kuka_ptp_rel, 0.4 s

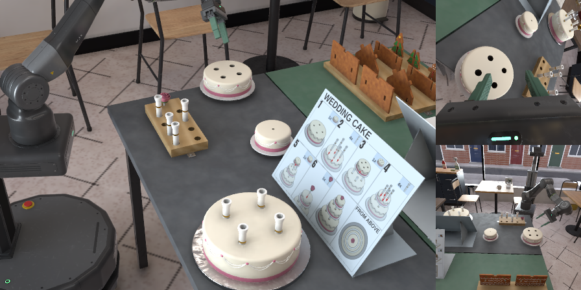R joints -36 59 42 -45 97 59, 696 216 966, 21 -72 -66, -43 -68 59, 64. Torso joints 343. Base. Camera 550 -1676 1913, 6 80 -60, 100 -7 0

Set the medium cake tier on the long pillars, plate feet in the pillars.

PTP_REL {A1 -3.61, A2 5.22, A3 -1.04, A4 -9.25, A5 4.45, A6 -7.73}
